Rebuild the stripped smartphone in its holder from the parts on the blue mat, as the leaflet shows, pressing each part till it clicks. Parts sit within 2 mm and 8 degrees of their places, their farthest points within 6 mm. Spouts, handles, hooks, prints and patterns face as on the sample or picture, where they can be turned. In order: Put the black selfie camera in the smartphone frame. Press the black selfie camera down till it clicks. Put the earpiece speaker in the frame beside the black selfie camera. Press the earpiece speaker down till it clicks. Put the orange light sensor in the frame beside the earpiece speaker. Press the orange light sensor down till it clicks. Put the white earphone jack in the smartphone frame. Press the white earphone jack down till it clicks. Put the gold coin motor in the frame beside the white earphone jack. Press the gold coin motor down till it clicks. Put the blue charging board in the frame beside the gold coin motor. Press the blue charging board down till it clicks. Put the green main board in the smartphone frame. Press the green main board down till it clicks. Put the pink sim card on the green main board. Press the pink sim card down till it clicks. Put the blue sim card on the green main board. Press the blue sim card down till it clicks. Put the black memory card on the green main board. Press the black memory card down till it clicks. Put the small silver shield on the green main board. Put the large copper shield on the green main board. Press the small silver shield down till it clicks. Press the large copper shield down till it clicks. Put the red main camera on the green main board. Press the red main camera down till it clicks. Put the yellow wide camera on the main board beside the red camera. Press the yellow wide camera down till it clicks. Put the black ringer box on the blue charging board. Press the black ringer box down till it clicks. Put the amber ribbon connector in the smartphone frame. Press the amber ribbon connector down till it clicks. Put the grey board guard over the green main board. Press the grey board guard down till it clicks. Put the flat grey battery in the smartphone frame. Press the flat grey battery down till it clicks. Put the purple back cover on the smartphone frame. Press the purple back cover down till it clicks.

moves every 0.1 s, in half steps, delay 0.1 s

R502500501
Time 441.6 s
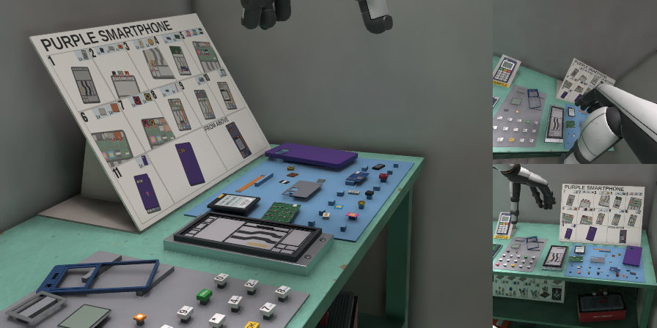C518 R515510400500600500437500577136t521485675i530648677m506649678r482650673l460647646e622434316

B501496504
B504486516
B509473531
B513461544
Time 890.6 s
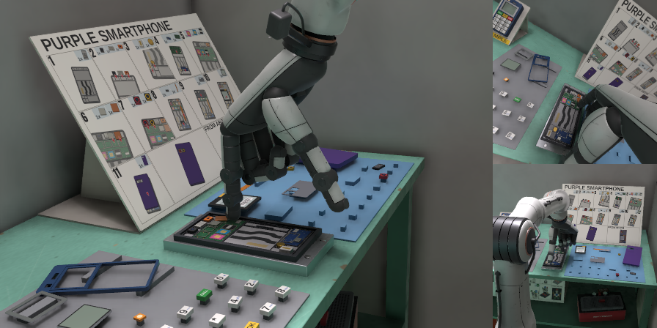C518 R507570427518596480422526556100t521484675i522649676m509562606r486557594l470555585e613482376

R497500497
R497500497
R496500496
R496500496
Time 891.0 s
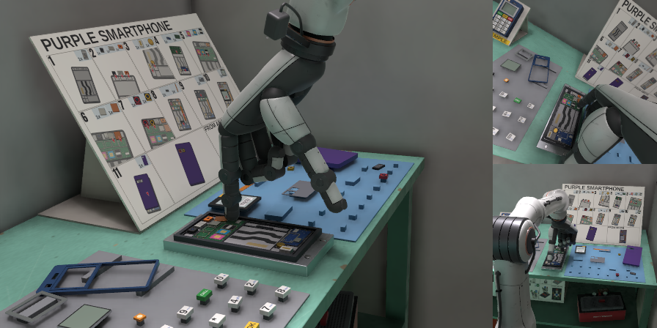C518 R506570427518596480422526557100t521484675i522648676m509562606r486557594l470555585e613482376

R496500498
R496500498
hold
hold
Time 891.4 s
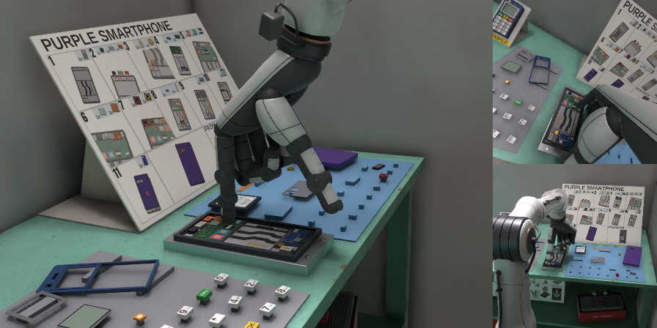C518 R505570426518596480422526557100t521484675i521648676m509562606r486557594l470555585e612482376

hold
hold
R504494499
R506488497500500500500
R503486497507498507500
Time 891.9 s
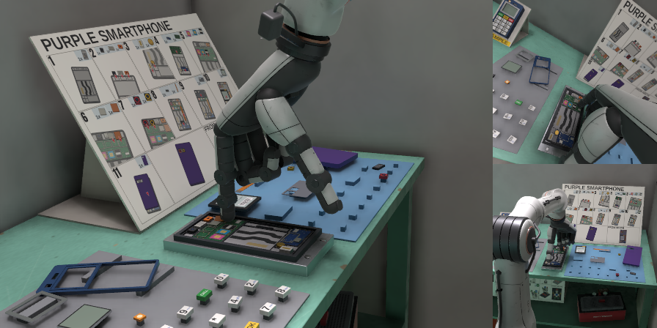C518 R505570426518596480422527557100t521484675i522649676m509562606r486557594l470555585e612482376

R500490497515496513500
R494498500518496516500
R489504505518496516500
R487504504515496513500
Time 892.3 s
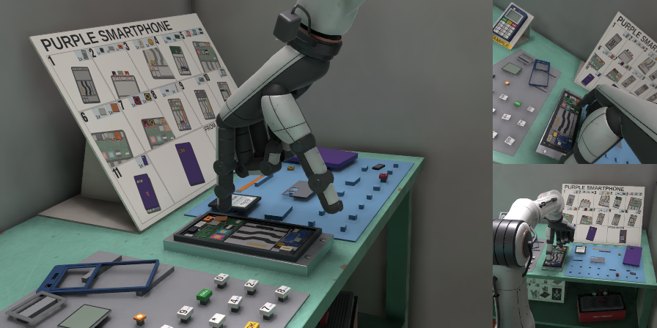C518 R504568426511599489419515557100t521484675i522649676m509562606r486557594l470555585e618481373

R491502503510498507500
R496500501504500504500
R500498500
hold
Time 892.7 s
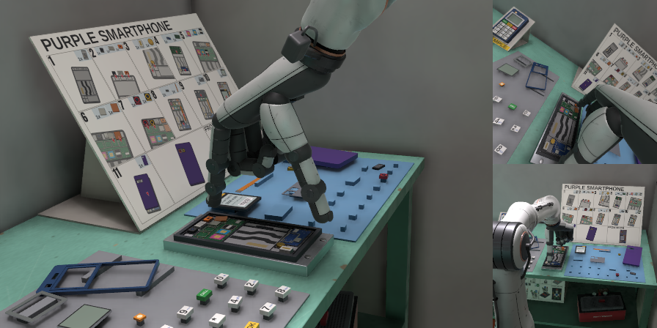C518 R502569427505600497418506556100t521484675i522649676m509562606r486557594l470555585e620481372

Rt500504501i500497501
Rt500506502m500500499
Rt500512503i500492502m500500497r500500497l500500498
Rt500501500i500498500m500499500r499500500l501500500
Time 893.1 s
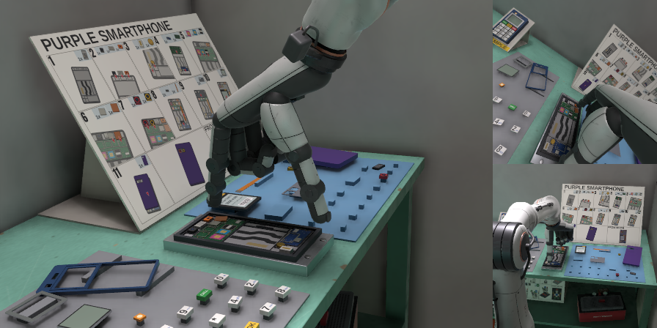C518 R502569427504600497418505556094t521489676i522646677m509562605r486557594l470555585e620481372

Rm500500501r500500501
Rl500500501
Ri500501500
Rt500499500
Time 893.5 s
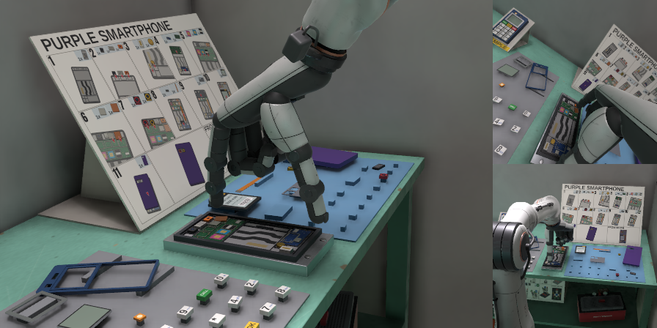C518 R502569427505600497418505556093t521489676i522644677m509562606r486557594l470555585e620481372

hold
hold
R502504496l501500500
R502510490t500496499i500504499
R503514489
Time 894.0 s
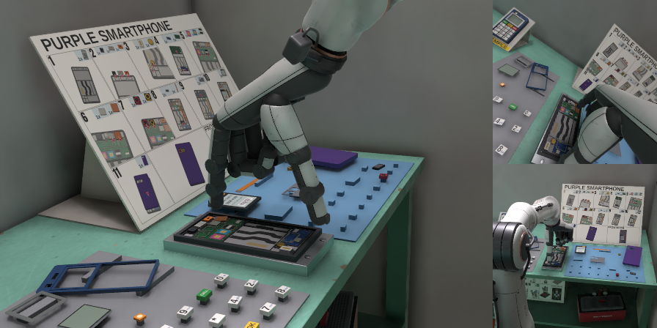C518 R502570427505600497418505556094t521488676i522645677m509562606r486557594l470555585e620481372

R502516490
R502516496
R501514499
R503512500
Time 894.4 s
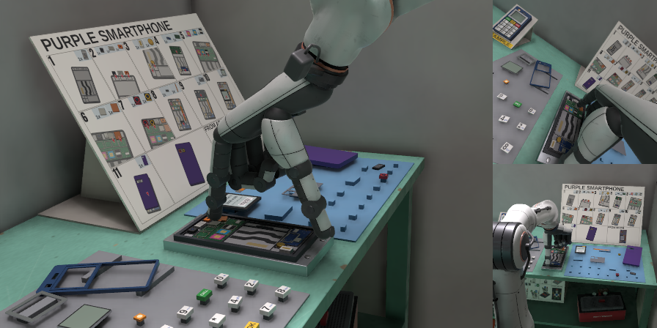C518 R502574425505600497418505556100t521484675i522649676m509562606r486557594l470555585e620481372

R503510500499500499500
R503514500499500496500
R503522500497500494500
R504532499495500491500
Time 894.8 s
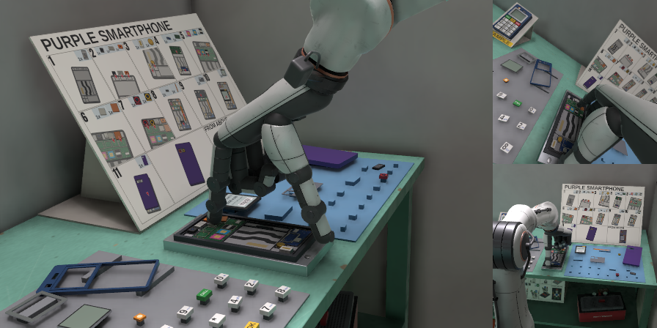C518 R502575425504600498417505556100t521484675i521649676m509562606r486557594l470555585e620481372

R506542497493500487500
R506542497
Ri502498501
Ri503498501
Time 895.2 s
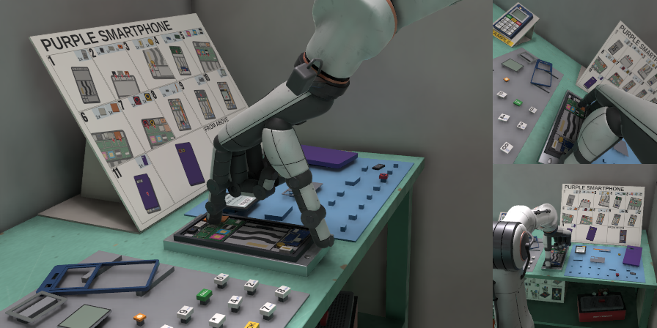C518 R501576425503600499417503556101t521484675i519650676m509562606r486557594l470555585e620481372

Ri504498501
Ri504497501
R504526499i504497502
R503514500i504497502
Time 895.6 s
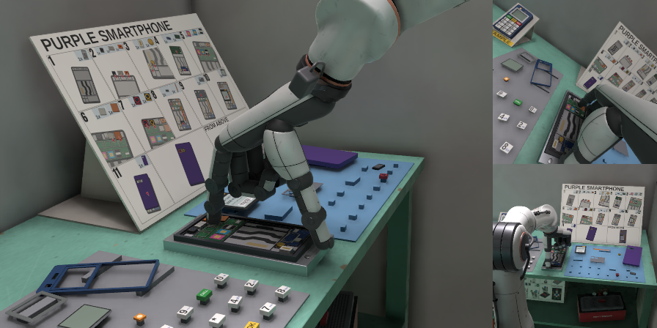C518 R502576425503600499417502556101t521484675i520650675m509562606r486557594l470555585e620481372

R501496501i504496502
R500480503490498487500t500503501i502494503
R503472511493488493500t500505502i500495502m500500499r500500499l500500499
R509470521497476497500t500517504i499486503m500500496r500500496l500501497
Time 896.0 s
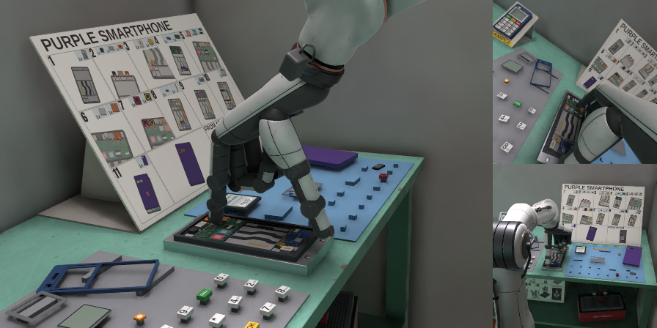C518 R502573425507600496417508555096t521485676i523644678m509562606r486557594l470555585e619481372

R518480533500472503500t500502501i499501500m500499500r500500499l500500499
R519490540500474506500t500497499m500500501r500500501l500500501
R516496537501480504500
R511500526501488501500t500497499
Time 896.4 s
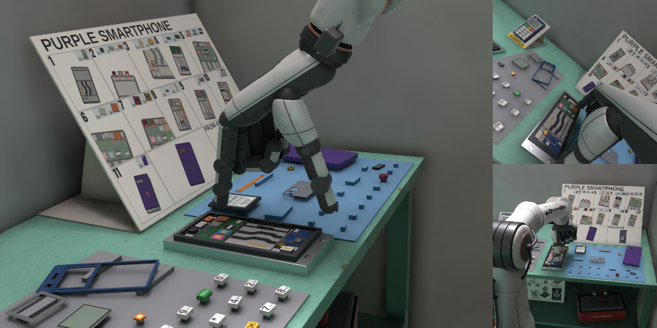C518 R505569434506600498407506536092t521489676i522643678m509562605r486557594l470556584e619481373

R507500513501496501500
hold
hold
hold
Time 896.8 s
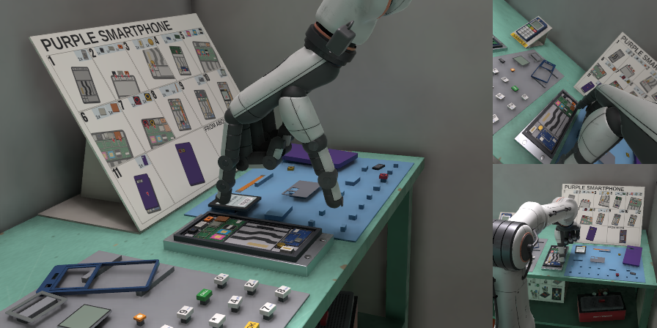C518 R506569435505600499406505534093t521488676i522642678m509562605r486557594l469556585e619481374

hold
R503504494t500496499i500506498
R503508489
R503514489
R503518492
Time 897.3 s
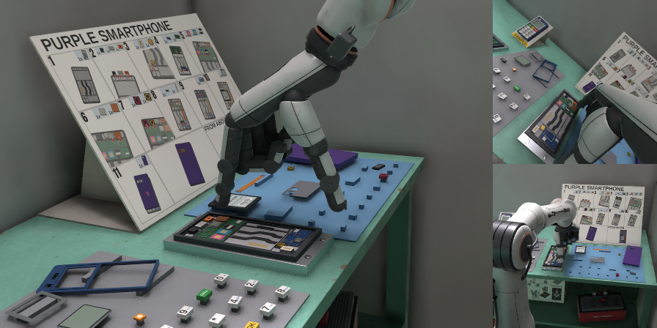C518 R506571434505600499406505534098t521485675i522645677m509562605r486557594l469556585e620481373

R502516496
R501512499
R501512499499500499500
R503512500
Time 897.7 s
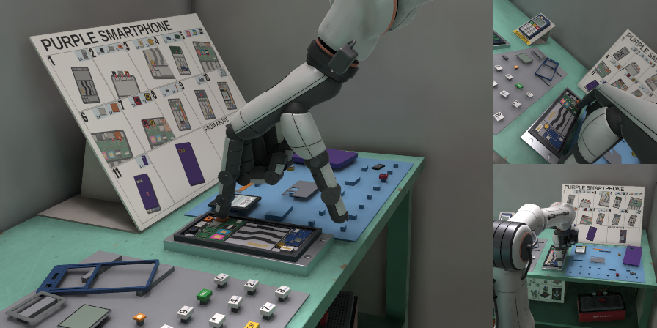C518 R506574433505600499406505534099t521484675i522646677m509562605r486557594l469556585e619481373

R503516500499500496500
R504524499499500493500i500503499
R504534499496500490500
R506542497496500487500
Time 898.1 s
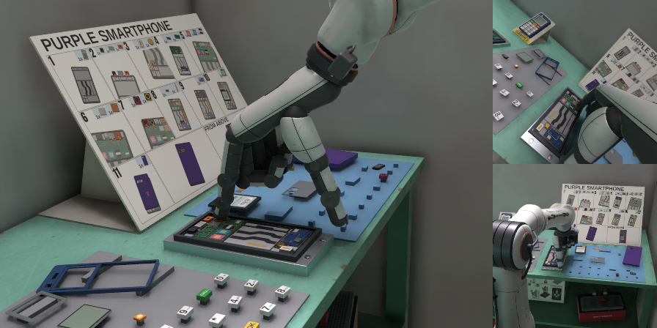C518 R506575433505600499406505534100t521484675i521648676m509562605r486557594l469556585e619481374

R506542497
hold
hold
hold
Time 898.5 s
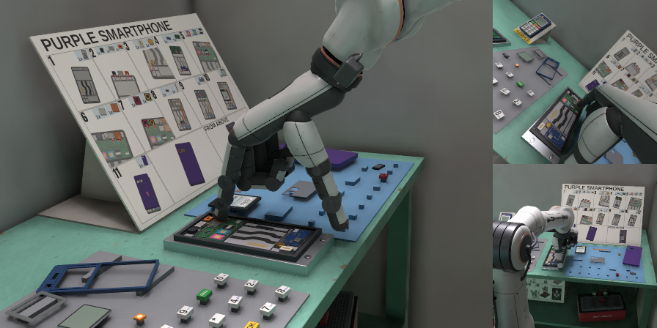C518 R506576433502600501406502534100t521484675i521649676m509562605r486557594l469556585e620481373

R503522500i502501500
R501508499t500508502i501498501
R504492502t500513501i501491502
R511480509t500516501i500488502
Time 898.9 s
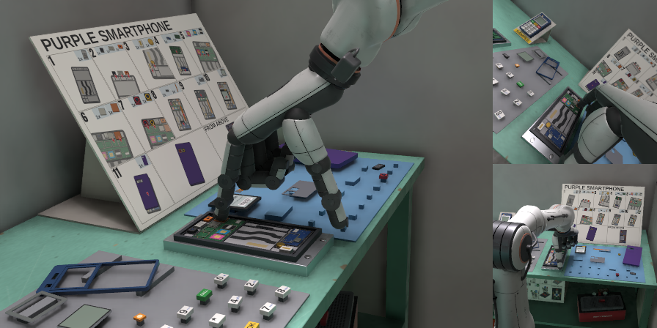C518 R506575433505600500406505534096t522488676i521649676m509562605r486557594l469556585e620481373

R518482519t500511500i500488502
R525486526t500511500i500490500
R528492529496502498500t500513500i500488500
R528494529t500513500i500488500
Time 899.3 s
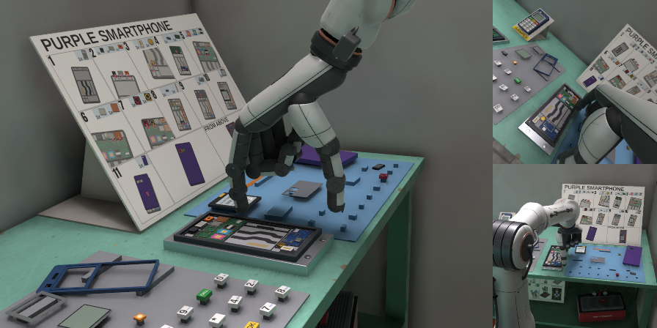C518 R511572438509600497407510535068t522507677i521631678m509562605r486557594l469556585e619481374

R528498529499502501500t500511500i500488500
R528498532497502503500t500509498i500488500
R528498532497502503500t500509493i500488496
R528500529500502503500t500509486i500488489
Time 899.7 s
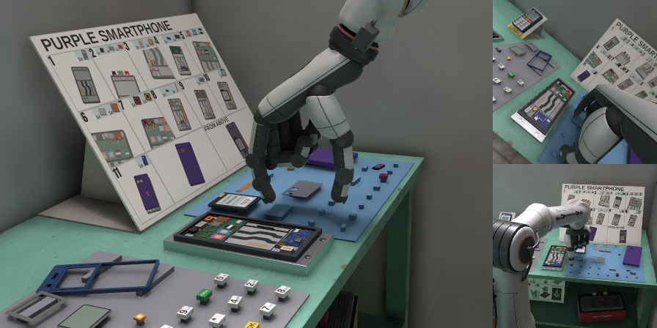C518 R517571444507600494407509536046t522521674i521615677m509562605r486557594l469556585e620481374

R528500529500502503500t500507486i501488481
R529498530498502504500t500503493i502489483
R529498530497502503500t501506491i502490490
R528500529497502503500t502510493i502490497
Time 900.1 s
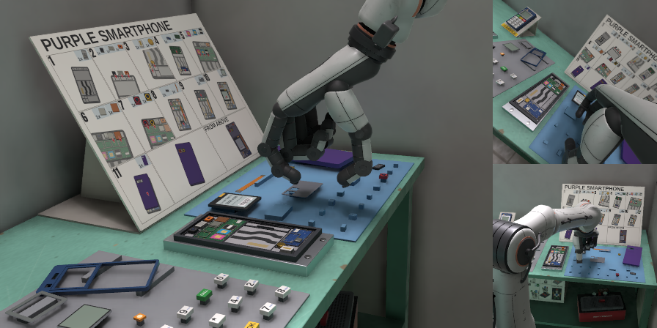C518 R523571451504600493407507537030t522529661i523599657m509562605r486557594l469556585e621481374

R526500530498504504500t502512494i501490500
R528500532i500495500
R529498530499502501500t501505499i501495500
R529500530497502503500i501495499
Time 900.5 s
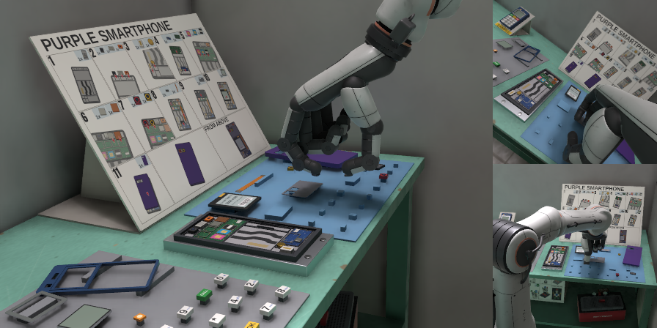C518 R528572457502600492408505539015t524540655i524591657m509562605r486557594l469556585e621481375

R528500529498502504500
R526500530498502504500t500502500i500498500
R528500529497502503500t500503500
R529500530497502503500t500504500
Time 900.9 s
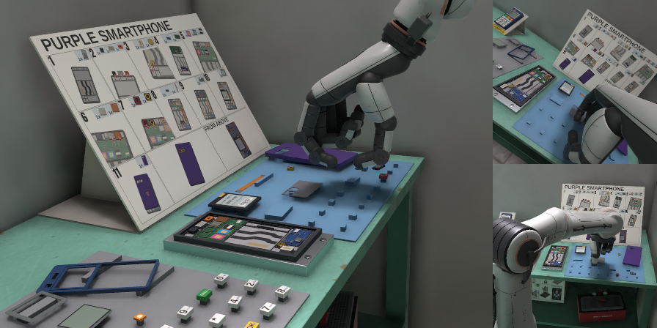C518 R534572463499599490408503540010t525543655i525587657m509562605r486557594l469556585e621481377

R528498529t500501499i500498499
R528500529499502501500t500505498i501493497m500500497r500500497l501500498
R526500530497504503500t499500500i500499499m500500501r499500500l501500500
R526500530498504504500t500505499i500496499m500500498r500500498l501500498
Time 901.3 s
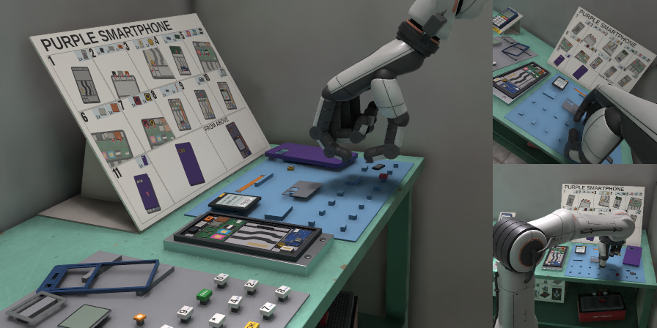C518 R540572470496599488409502541004t525547653i526583655m509562604r486557593l470556584e620482380

R528498529498502504500t500500501i499503501m500500502r500500501l500500501
R528500529497502503500t500500501r500500501
R529502530497502503500
R528502529i500501501
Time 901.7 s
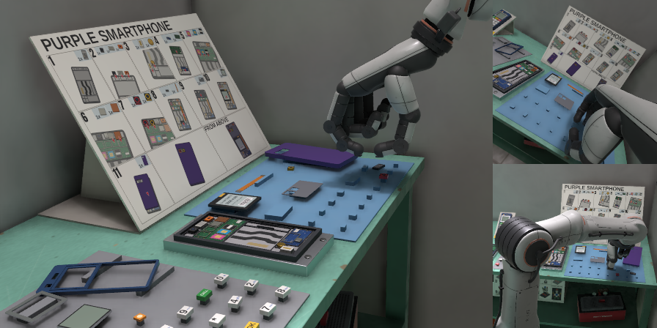C518 R545572476493599486410500543004t524548654i525585656m509562605r486557593l470556584e620482383

R526502527499502501500
R525506529497502503500
R525508529
R525514526499502501500
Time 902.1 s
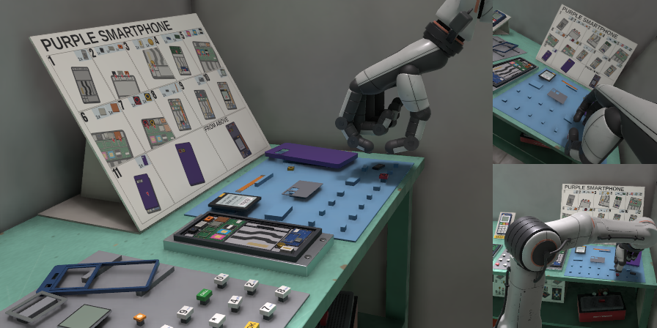C518 R551573483491598484410499544005t524547655i525586657m509562605r486557594l470556585e620483388

R517514517
R510514507
hold
hold
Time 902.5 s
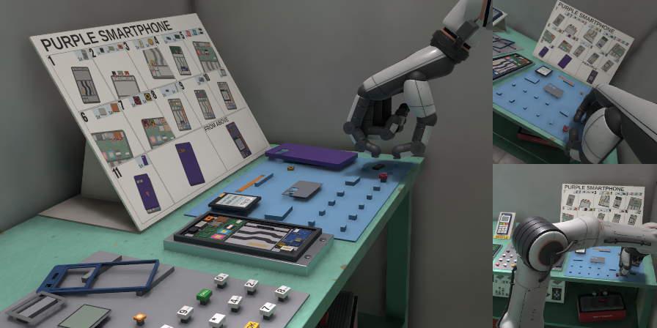C518 R554576486490598484411499545005t524547655i525586657m509562605r486557594l470556585e620484392

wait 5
R499498499
hold
hold
hold
R496504493
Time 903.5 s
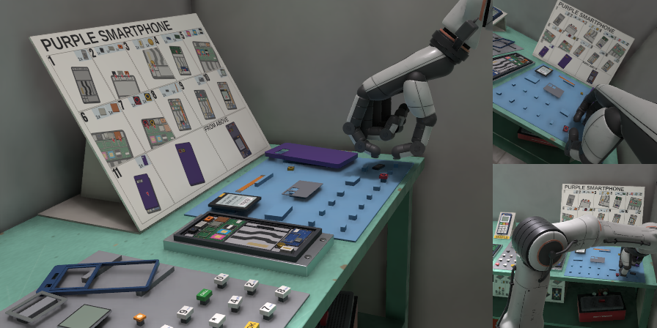C518 R554576486490598484411499545005t524547655i525586657m509562605r486557594l470556585e620484391

R493512487
R492520486
R493522487
R496520493
